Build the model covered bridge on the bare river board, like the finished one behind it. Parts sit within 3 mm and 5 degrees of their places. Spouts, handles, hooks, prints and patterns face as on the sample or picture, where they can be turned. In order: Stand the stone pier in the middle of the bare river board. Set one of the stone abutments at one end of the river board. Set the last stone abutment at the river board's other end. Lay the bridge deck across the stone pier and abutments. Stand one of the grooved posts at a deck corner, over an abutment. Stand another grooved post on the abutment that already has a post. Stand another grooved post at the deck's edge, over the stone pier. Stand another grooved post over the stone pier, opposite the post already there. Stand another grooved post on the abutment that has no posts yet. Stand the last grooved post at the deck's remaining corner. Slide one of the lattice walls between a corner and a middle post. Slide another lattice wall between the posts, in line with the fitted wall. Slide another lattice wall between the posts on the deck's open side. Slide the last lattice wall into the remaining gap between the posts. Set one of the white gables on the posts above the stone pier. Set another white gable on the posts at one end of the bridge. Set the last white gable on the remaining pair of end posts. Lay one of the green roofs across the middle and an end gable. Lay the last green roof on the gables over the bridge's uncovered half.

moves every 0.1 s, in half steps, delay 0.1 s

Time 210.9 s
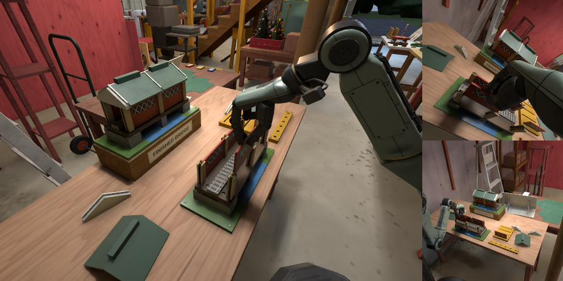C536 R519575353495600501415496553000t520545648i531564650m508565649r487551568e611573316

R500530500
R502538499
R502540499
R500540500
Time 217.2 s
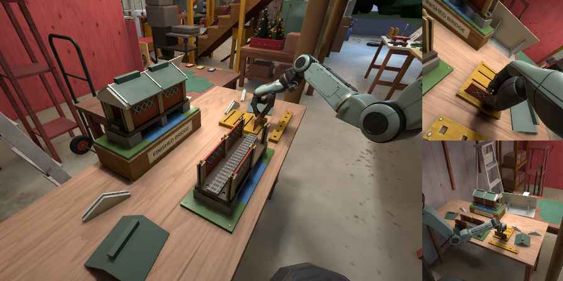C536 R554610451497600502414496552003t519543649i531565650m508566650r487549580e607563356

Rt501510498i500499499m500495499r500500498
Rt501514496i499497498m500493498r500500496
R500498500t501514495i499495498
R500480500i499494498m499493496r500500496
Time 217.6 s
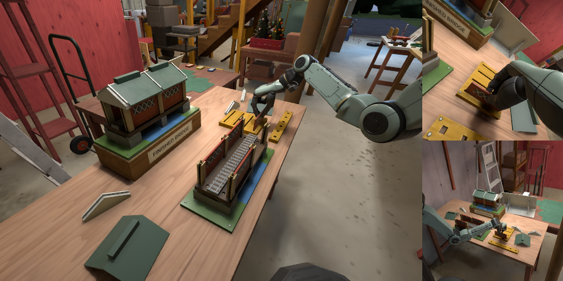C536 R554610451497600502414496552001t520546649i531566649m509565650r487549577e607563356

R499458498t501512496m499492496r500500497
R498432492r500500497
R497414481t501513496m499493497r500501497
R491416457
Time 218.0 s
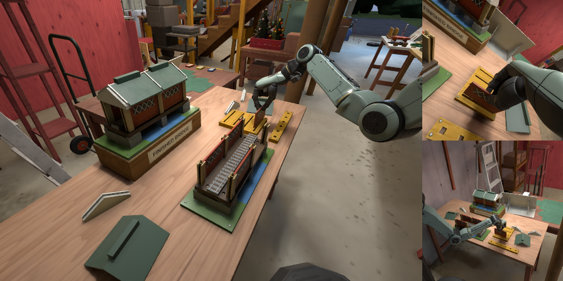C536 R553599450497600502414496552000t520545648i531565649m509564650r487549573e607563357

R482428433r500501497
R478442417499498498500
R476452409501498497500r500501497
R474456405
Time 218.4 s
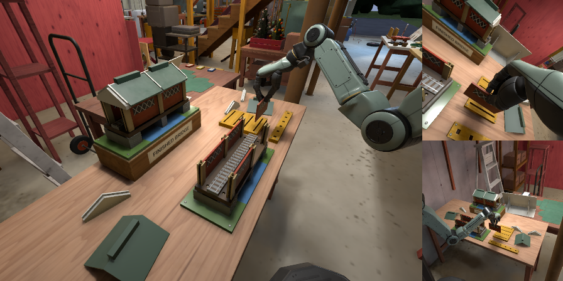C536 R550583435498600503414496551000t520546648i531565649m508564650r487550570e606566351

R476456406500500500500
R476454406500500500500r500501499
R475454407499500498500
R475456407499498498500
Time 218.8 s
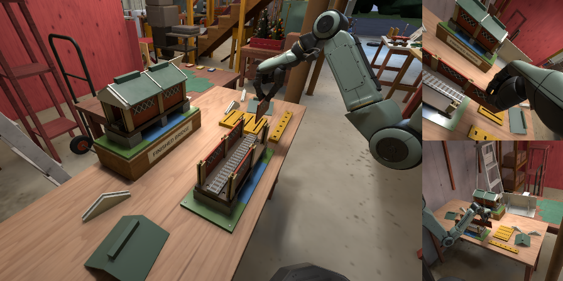C536 R544573414498600505414496551000t520546648i531565649m508564650r487551568e605569340

R474456405499498498500
R475456404
R476464409501500497500
R480496422
